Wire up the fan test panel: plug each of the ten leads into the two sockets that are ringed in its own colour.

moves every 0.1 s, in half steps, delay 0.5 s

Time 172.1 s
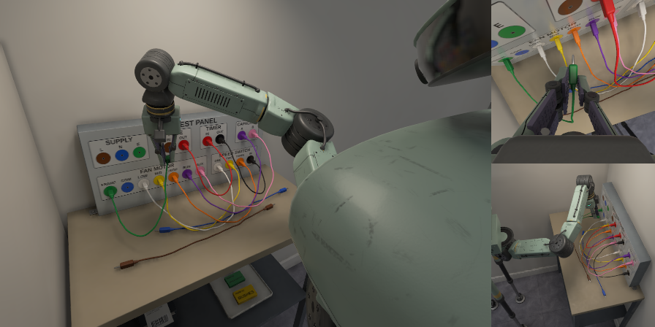C527 R449582406493596528597500524012e540554387

hold
hold
hold
R499500502
R497500503500498500500
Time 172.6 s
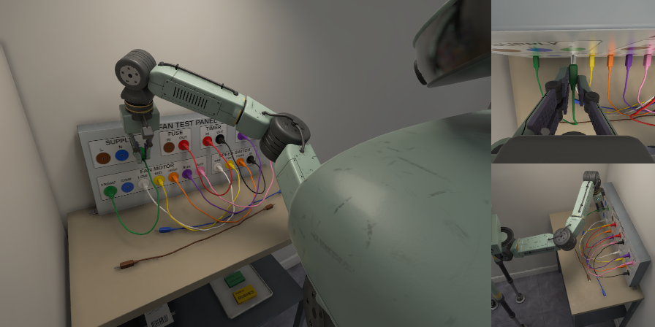C527 R433583409485596525586500552012e527557387

R495500507498496499500
R495500509
R495500509
R495500509
R495500509
R493500508502500501500
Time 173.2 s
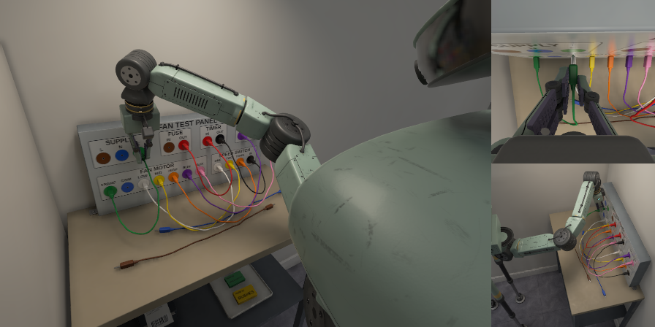C527 R433583410484595525585500553012e527557387

R493500508504500501500
R493500508
R492502510505498504500
R492502512
R492502512505500504500
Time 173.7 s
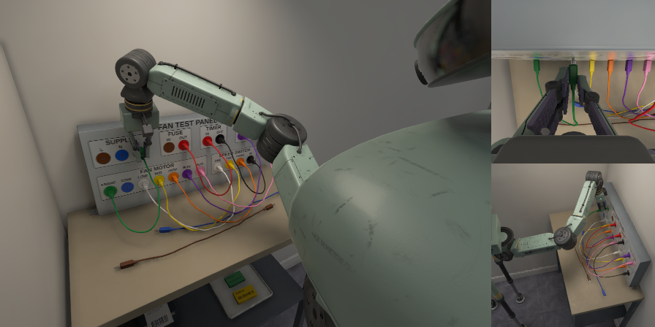C527 R432583412484596524585501553012e525558387

R492502512507500505500
R489502513507500505500
hold
hold
R492502510503500503500
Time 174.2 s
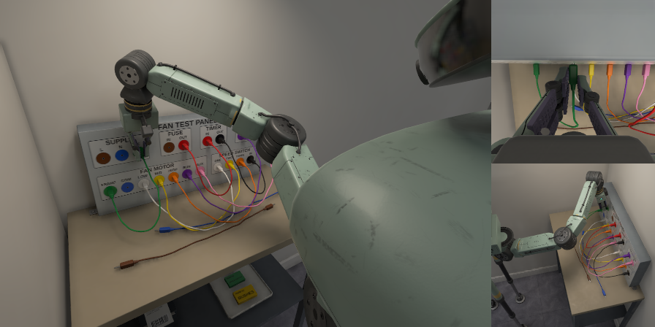C527 R431583413483595526584500553012e524558387

R495502507499500502500
R497500501496500501500
R499500497494500498500
R499500497
hold
hold
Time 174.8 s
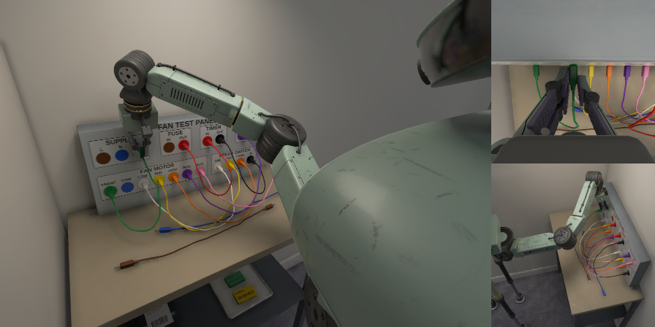C527 R431583414483595528585499553012e524558387

R501500498498500499514
hold
hold
hold
R502496501
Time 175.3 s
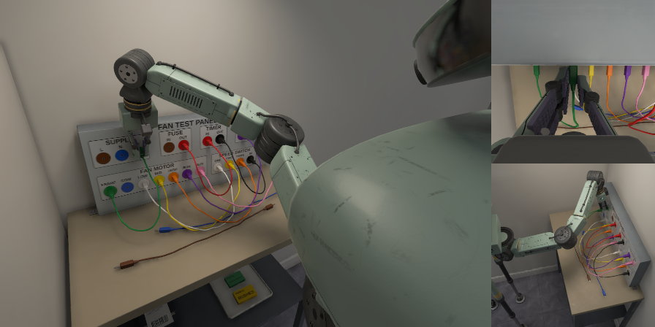C527 R431583414484595525585500553012e523558387

R506476502500502500500
R519460507499506502500e508478494
R552466516499516502500e540478501
R588482527499526502500e571486510
R615496536497534501500e593496512
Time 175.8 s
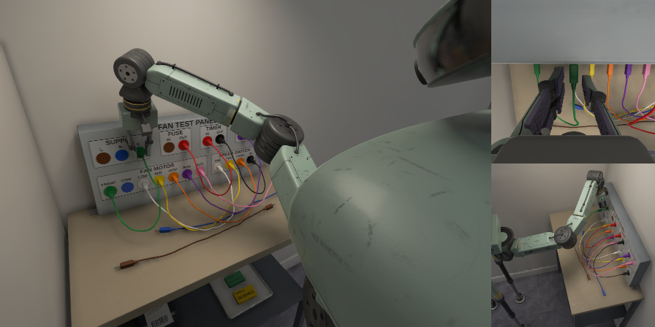C527 R431583413484596525585500553026e523558387

R626498540497538501500e601500508
R632500540497542503500e605502503
R634500541497542503500e603504498
R636502542496542501500e598508492
R632504540497540501500e592506486
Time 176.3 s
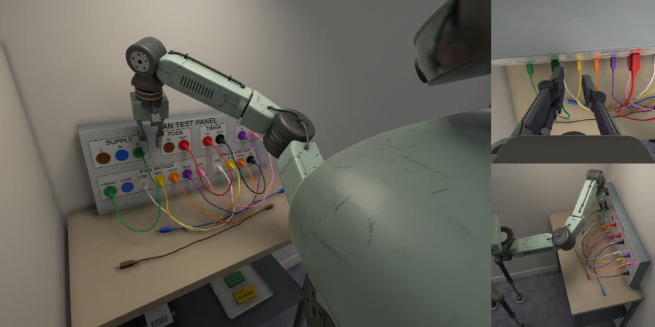C527 R438577415486596526589501546026e531554387

R630508540497540501500e590508481
R632510540497542501500e586510477
R634512541499542504500e585516477
R631518542499542504500e580516473
R630524541499540502500e574518471
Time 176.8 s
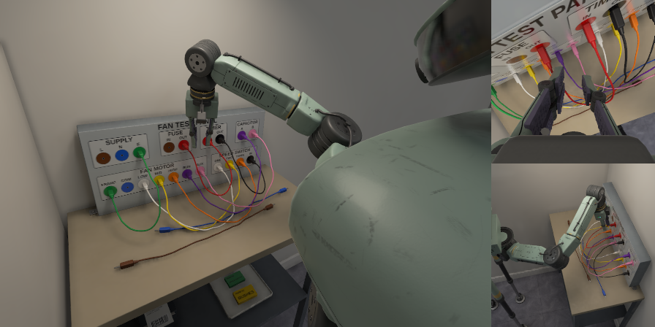C527 R475576427493596528600504509026e558555387

R628532541499540502500e569512467
R623540537499540502500e566498457
R623552537499542502500e564504457
R608568532501540503500e556526469
R590590527501536503500e547546481
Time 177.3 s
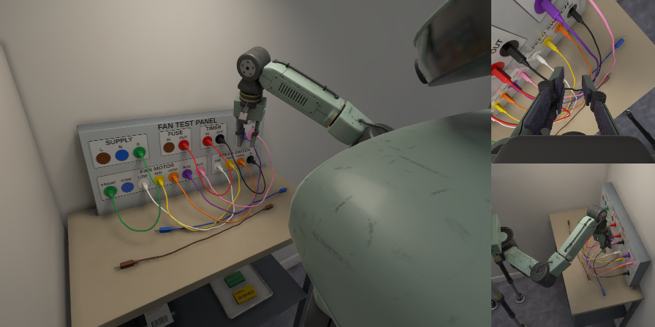C527 R510579437500596527596508472026e582559381

R553610517502524501500e538556488
R521618507500512500500e527558495
R498614499e516556502
R483588494e507544505
R466554488e497524508
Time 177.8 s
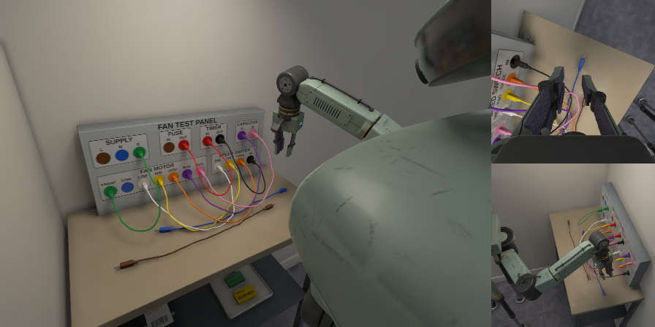C527 R542592447508596526579510439026e599562372

R460522486
R472504490
hold
hold
hold
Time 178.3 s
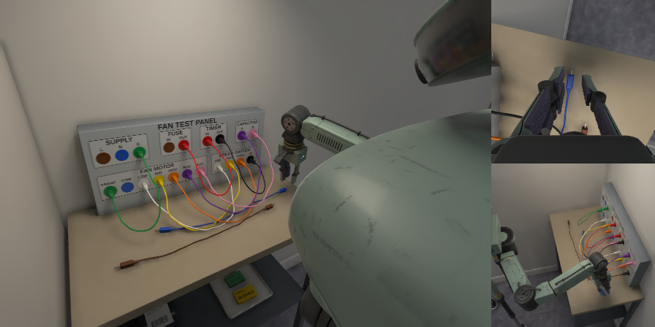C527 R548620449510596525571510430026e605576371

hold
R503506499505488504500
R503516499508478507500
R504526499506482506500
R500530500
R498524499
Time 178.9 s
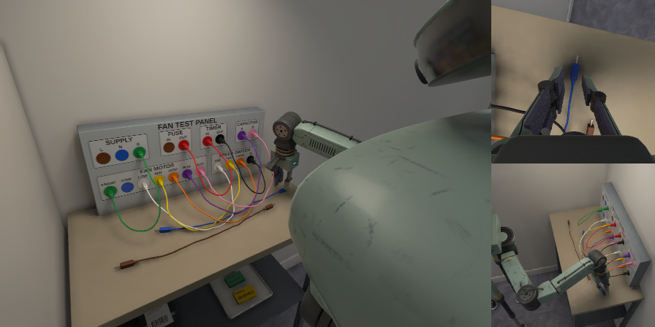C527 R543623447510596525571510430026e603577372

R500512500
hold
hold
R500500500500500500474
hold
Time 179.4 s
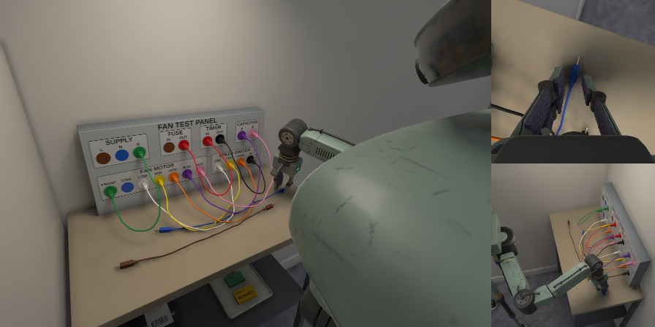C527 R543627447504596529578516439026e608582369

hold
hold
hold
R500502500
hold
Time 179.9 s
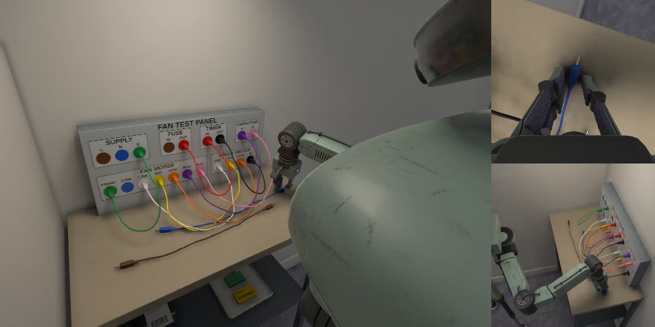C527 R543629447504596529578516439023e608583369

hold
R511482504
R525458509e505474491
R534436512e506466489
R536420513e504460489
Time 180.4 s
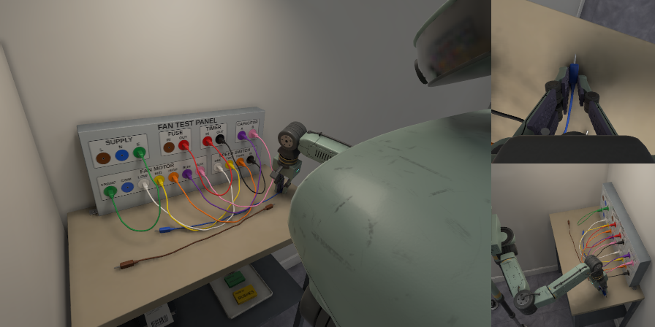C527 R543629447504596529578516439012e608583369

R523400506500498500500e496450492
R517380500501496498500e489440494
R536386489505486491500e506448477
R564404480511476487500e529462455
R586414473514468486500e546474436
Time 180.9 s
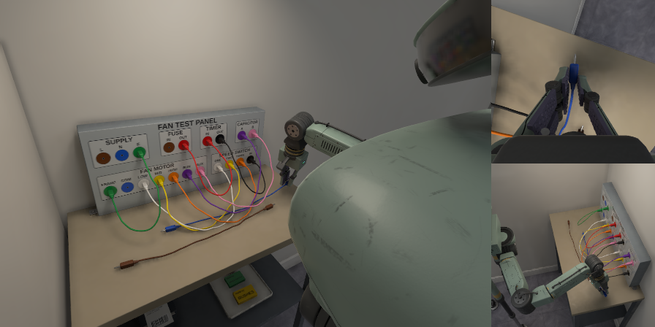C527 R548619448503596529578516439012e608579368

R592420469514466484500e549482428
R591424471516466484500e544486429
R584428472515468486500e538494435
R581430475515468488500e534500440
R576436476514470490500e530506445
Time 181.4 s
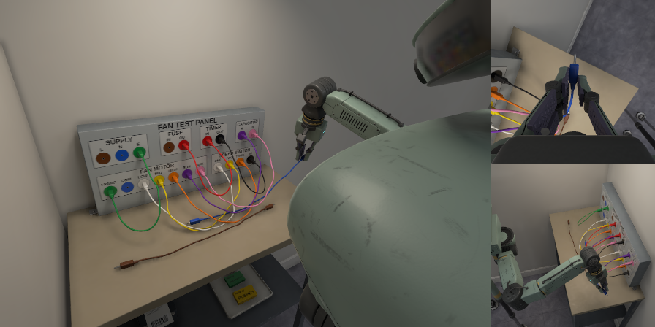C527 R559591446505594535586514450012e610567362

R576436478516470491500e527508448
R572438477515472493500e523512453
R569440478515472495500e520510456
R566444476515472495500e516514465
R559444476517474495500e513510469
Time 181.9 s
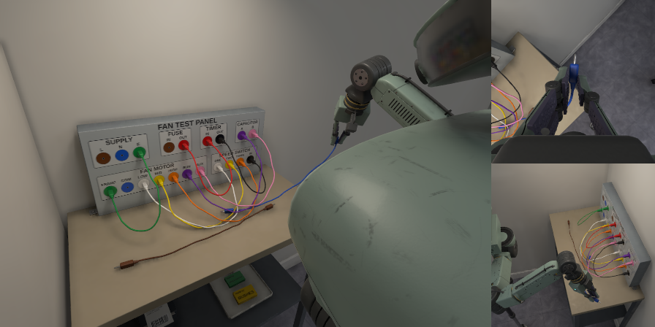C527 R582572438503587549598508480012e621564344

R554444472514476496500e511510476
R525450466510480497500e506504483
R491462459505484498500e504498482
R439484455499490496500e502490484
R402502453495492496500e498488493
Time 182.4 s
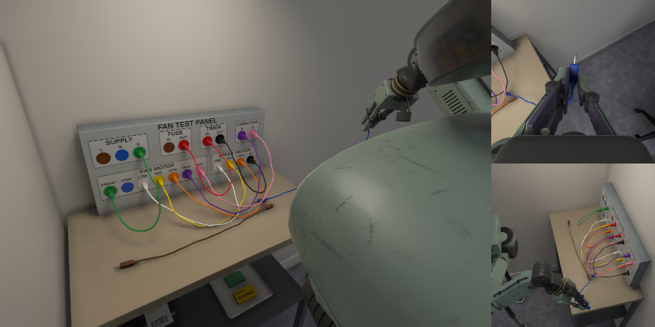C527 R599557433494580560600503505012e627567332

R377516452491492497500e495486502
R372522455490490499500e492482512
R367524455491490497500e487474519
R369524456491490497500e483470524
R371522457491492497500e479466531
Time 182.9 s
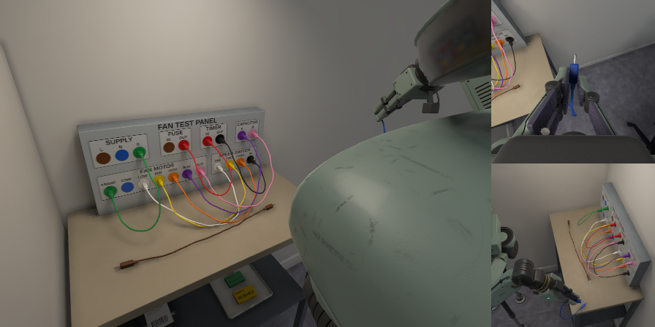C527 R598546422486576564598499522012e629567327

R367522455491492497500e472458537
R371522457491492497500e465452539
R370524454491490497500e457464561
R372524455491490497500e445480589
R367524455491490497500e429486611
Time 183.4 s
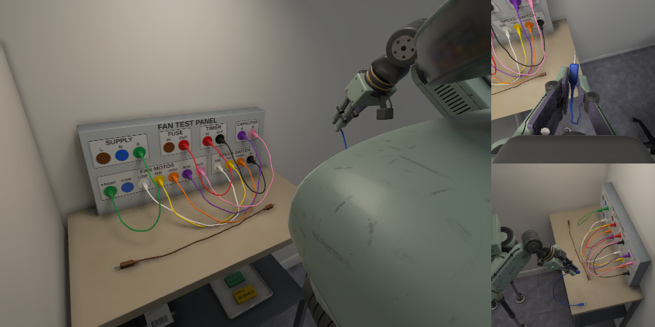C527 R568551411485580558596497529012e627562329

R369522456491492497500e413488616
R371522457491492495500e403480601
R369522456491492495500e395468582
R370520454491492495500e393460562
R374520455492492497500
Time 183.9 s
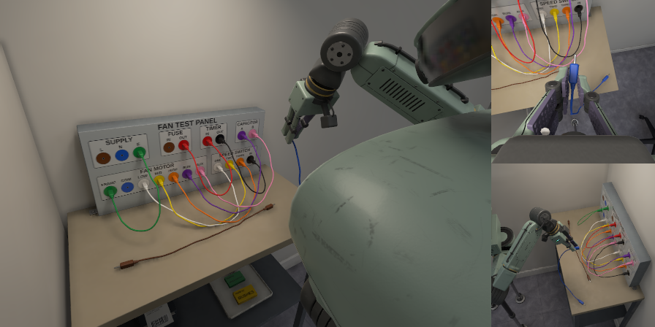C527 R530558398484586549593496537012e616552344

R372522459492490497500e380476553
R370522467493492495500e365494558
R366524476493492495500e356506553
R368524496493492495500e367506536
R372522521493490495500e367526534
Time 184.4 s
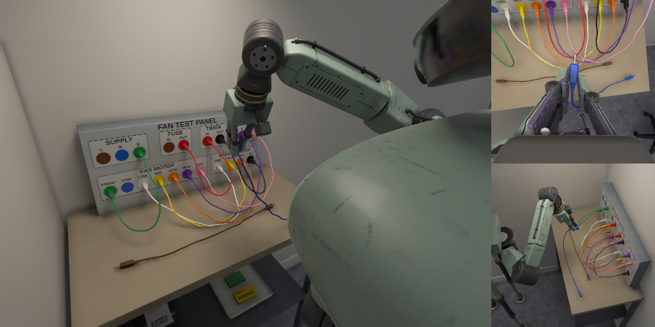C527 R496563386486590541590494544012e590544368

R376522545493490495500e376536526
R381526562495492496500e388530511
R383524573495492496500e392522498
R389524575495492496500e395522491
R407530567496494499500e411524488
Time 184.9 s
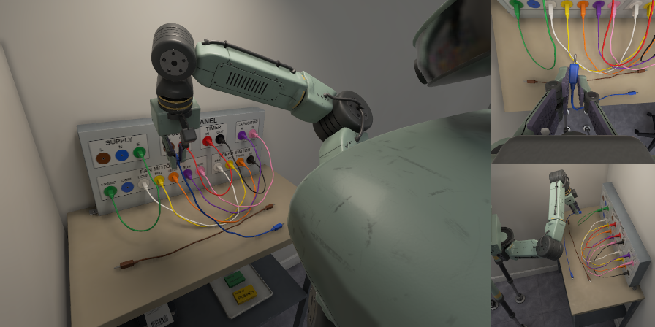C527 R461569381489593534586492550012e555541380

R426542554498494499500e431528491
R456574535e469540508
R483606517e503550527
R499622510e520556533
R502616505e520554528
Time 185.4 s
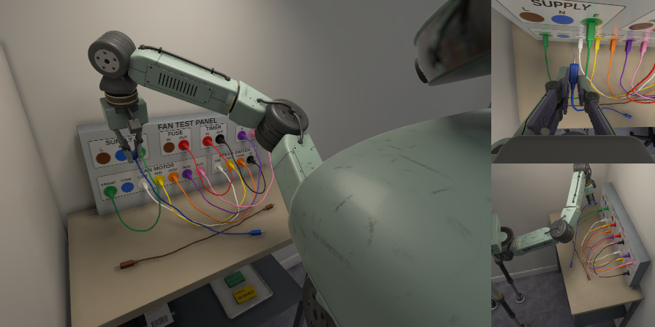C527 R431576397492596526582491557012e523548382

R504590501
R502560501
R502528501
R502508501
hold
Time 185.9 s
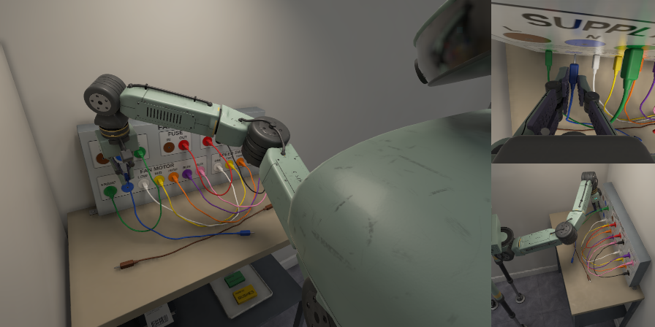C527 R422599403491596526581491559012e515559385

hold
hold
hold
hold
R499498502
hold
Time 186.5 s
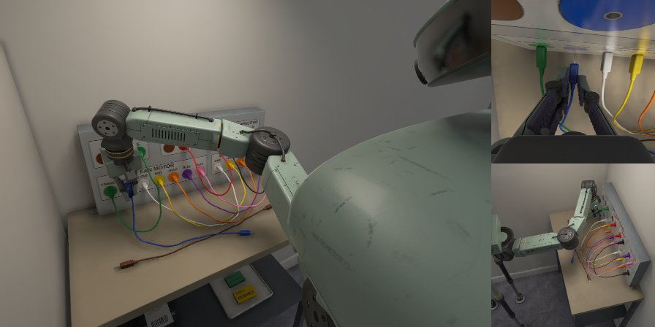C527 R423610402491596526581492559012e517566388

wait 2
R499500502
R496500505499500497500
R495500509
R493500508
R495500509
R493500508
R494500511501500503500
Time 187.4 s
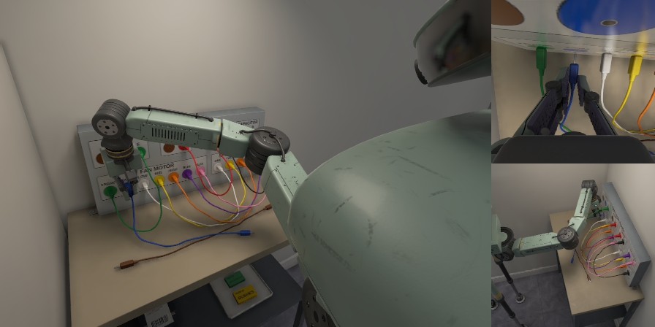C527 R423610403491596526581492559012e517566388

R494500511
R492500510503500503500
R492502510506500502500
R492502512507500505500
R491502514507500505500
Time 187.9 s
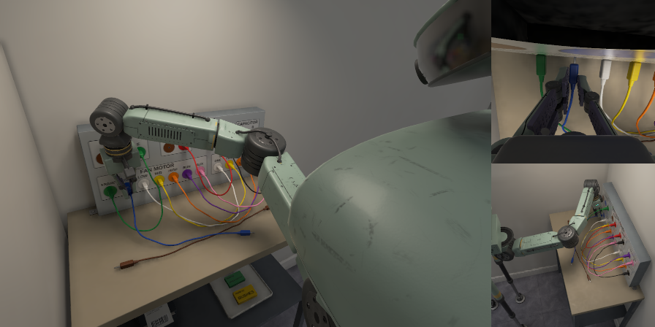C527 R421610405493597525580491559012e515566387

R490502516506500506500
R490504516507500505500
R490504516
R490504516505500504500
R491502514502500505500
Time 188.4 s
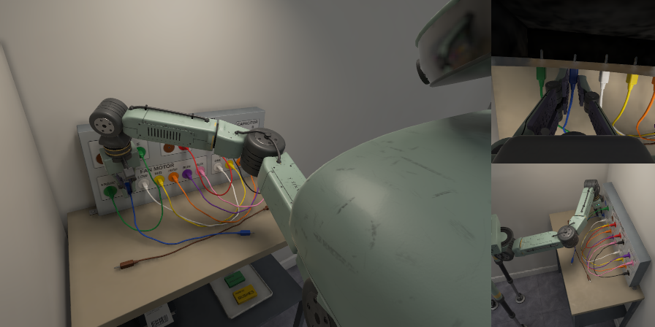C527 R420610406492596527581491558012e514567387

R494502511499500502500
R496500505497500501500e503494499
R499498502496500501500
R500498500
R500498500498500499500
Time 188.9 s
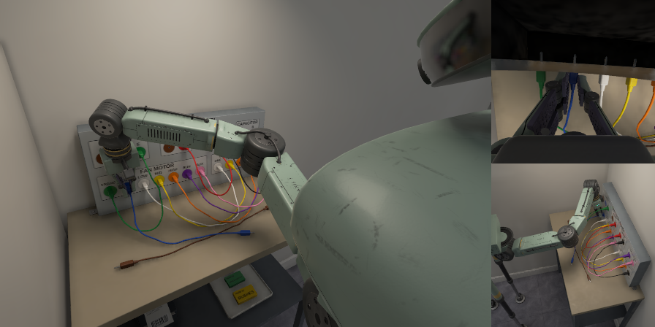C527 R420610407491595528581490558012e514567387

hold
hold
R500500500500498500514
hold
hold
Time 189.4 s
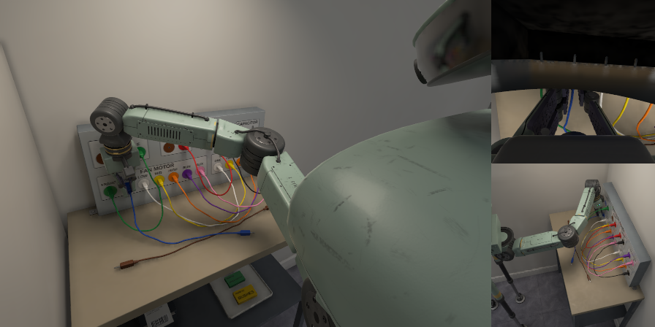C527 R420610407492596525581492558012e514566387

hold
hold
hold
R500490500
R500468500
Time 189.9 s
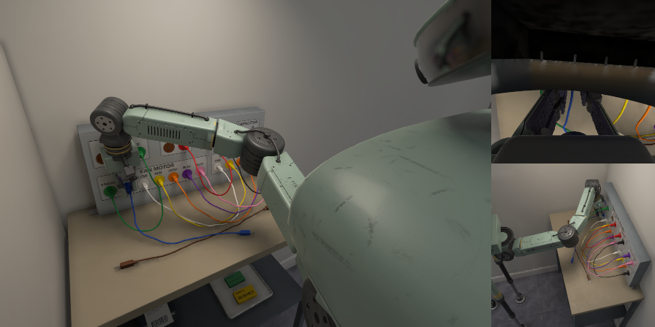C527 R420610407492596525580492559022e514566387

R500436500
R500400500e485452478
R501380498500502500500e479440469
R503378497500504500500e478440465
R518400496500512500500e494452475
R549440492502526501500e529466495
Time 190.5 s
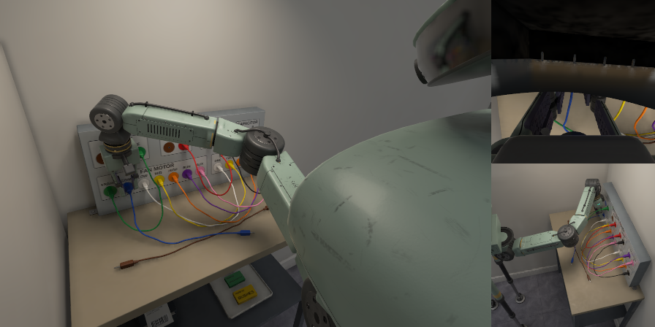C527 R420607407492596525580492559026e514565386

R582476484501542503500e565476514
R605500480499556502500e590484521
R617512475499564502500e596488521
R621524475499566502500e600492516
R619534474499566502500e598496511
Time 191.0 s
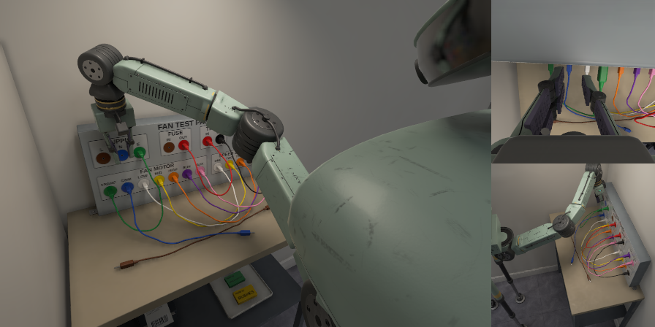C527 R421582407492597525582492557026e510552379

R619540474499568502500e597500507
R619546474501570503500e595500502
R617552475501570503500e594504497
R612554476499568502500e590504491
R610560475500568500500e588504486
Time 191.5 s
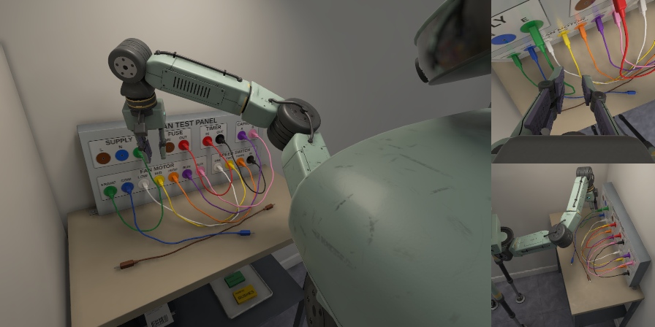C527 R448579401503596527599494510026e533547384

R608566477500568500500e584506483
R606574476502570501500
R590580479502562501500
R567592483501550498500
R540592489500534500500
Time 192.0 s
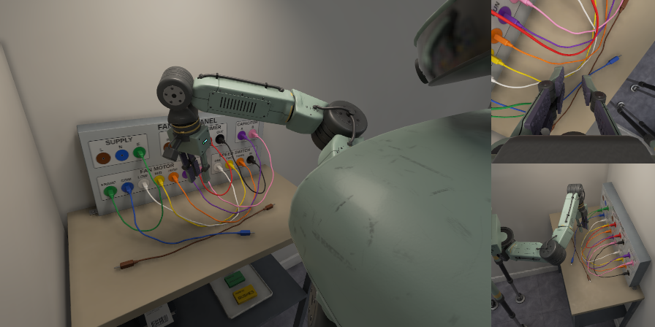C527 R475589395514596525590498457026e558547383

R517578495500516500500
R505554498
R500524500
hold
hold
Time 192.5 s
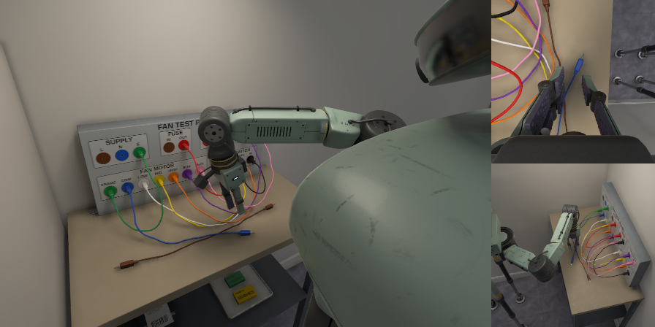C527 R503610389525596514548500412026e577551380

R502514501500504500500e503498499
R504526501500506500500
R504528501
R500522500500502500500
R500516500
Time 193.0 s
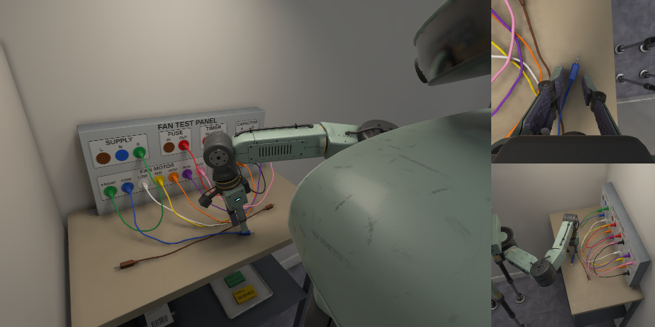C527 R505622388527596512541500409026e579556381

R500508500
R500504500
hold
hold
R500500500500500500474
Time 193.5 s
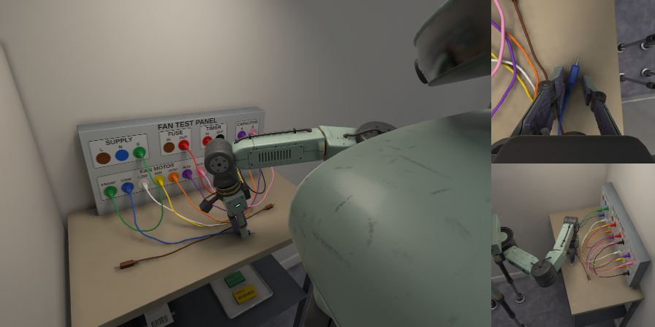C527 R506627388527596511538500408026e579557382

hold
hold
hold
hold
hold
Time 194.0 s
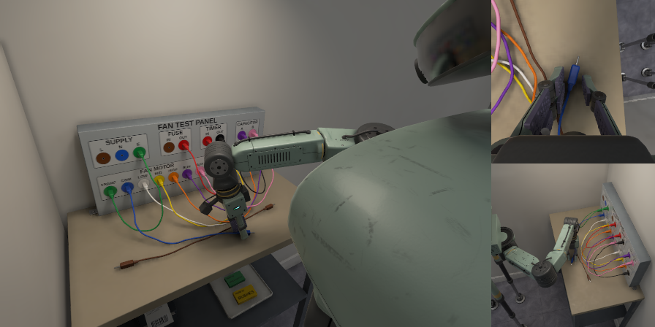C527 R505629388527596511538500408026e578558382

hold
hold
R500476500
R500450500
R497420501500498500500
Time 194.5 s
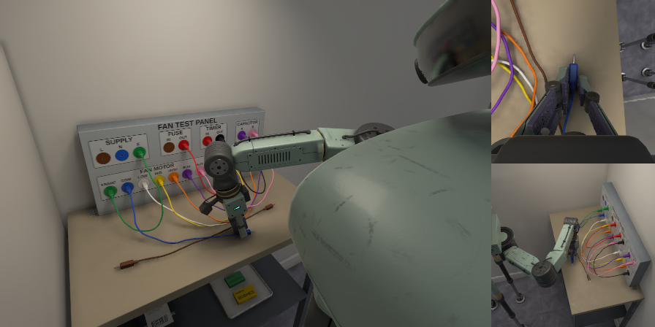C527 R505629388527596511538500408012e579558382

R490402503500492500500e496458482
R466402507500474500500e475462491
R441414511498454499500e454474505
R419426514501442498500
R410438515501438498500
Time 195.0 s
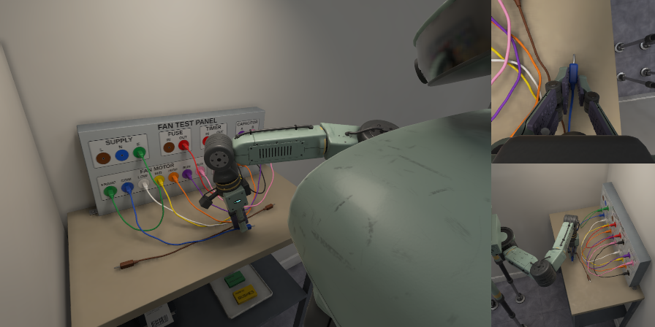C527 R505624388527596512538500408012e579556381

R403442517500436500500
R402446519502436501500
R400450518502438501500e428494511
R400454518502438501500e428494506
R397456517501438503500e428500504
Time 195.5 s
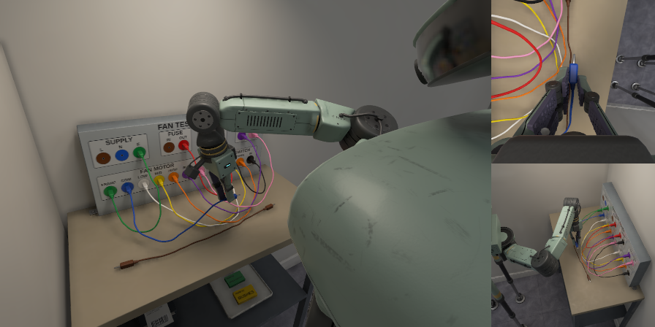C527 R492599391522596520567500426012e571548380

R396462518501438503500e429504503
R396466518502438501500
R392470519502436501500
R390478518501436503500
R394486518501440503500e426512493
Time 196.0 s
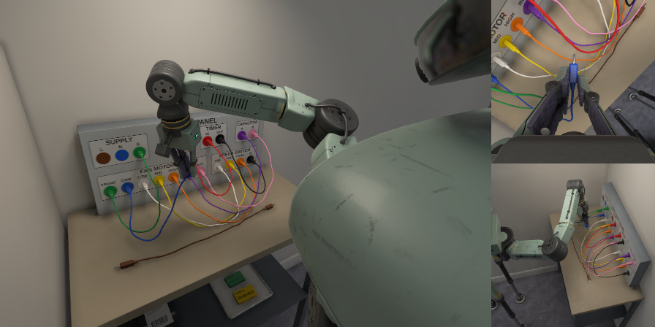C527 R468586395510596528595499469012e551547384

R403500517501446503500e433514491
R421516514503458503500
R450530510501474503500
R477536505501486503500
R495526502
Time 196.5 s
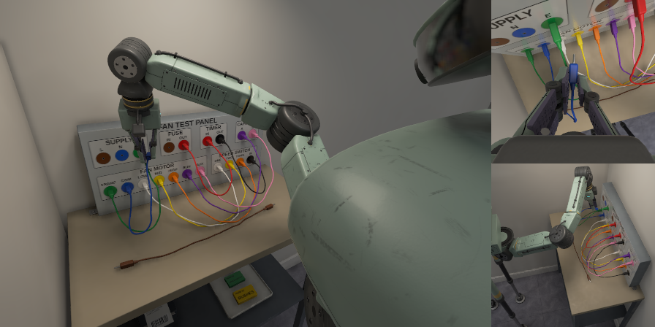C527 R438577400491596527595500531012e530549384

hold
R500502500
hold
hold
hold
